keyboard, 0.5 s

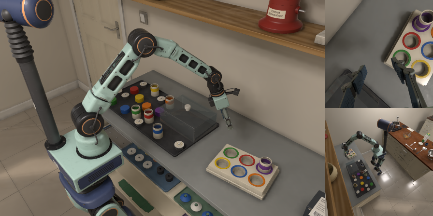R 274 887 1090, 32 95 4, 10 1 -100, 68. Base. Camera 1865, -3 59 81, 100 5 0

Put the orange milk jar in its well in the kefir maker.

> a85 r2 w112 l2
